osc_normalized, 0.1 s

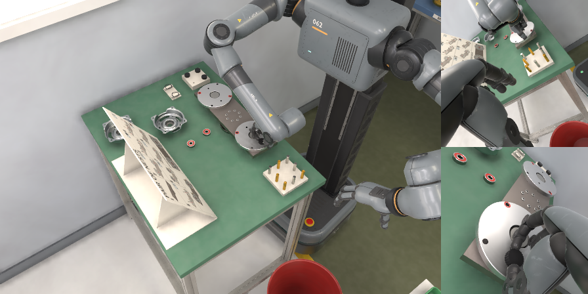R 359 -57 59, -1 -1 -100, -15 -99 1, 9, tips 17 28 108, 25 63 109, 6 44 66, -13 41 58. L 450 380 241, 0 0 -100, 0 100 0, 96, tips 17 13 122, 29 -106 123, 6 -107 125, -18 -107 121. Base. Camera 1039 502 1124, -41 -47 -78, -74 68 -3

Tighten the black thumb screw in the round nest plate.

[0.001, 0.005, 0.002, 0.003, -0.001, -0.338, 1.00, 0.000, 0.000, 0.000, 0.000, 0.000, 0.000, 0.000, 0.003, -0.007, 0.000, 0.000, 0.000, 0.000, 0.000, 0.000, 0.000, 0.000, 0.000, -1.00, 0.000, 0.000, 0.000, 0.000, 0.000, 0.000, 0.000, 0.000, 0.000, 0.000, 0.000, 0.000, 0.000, 0.000, 0.000]
